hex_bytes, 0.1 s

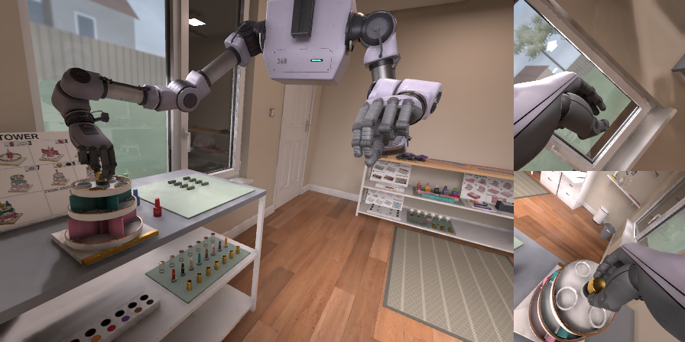R -411 197 630, -1 100 -1, 85 0 -52, 27, tips 15 26 125, 22 68 125, 5 67 125, -11 40 66, -27 38 60. L 187 55 388, -33 82 -47, 69 54 48, 15, tips 15 -32 124, 22 -62 125, 5 -62 125, -11 -40 66, -27 -38 60. Base. Camera 390, 2 24 97, 100 -8 0

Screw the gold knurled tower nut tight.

8008008007FC808798E457FB8147F6800800800800800800800800800800800800800800800800800800D6B800800800800800800800800800800800800800800800800800800
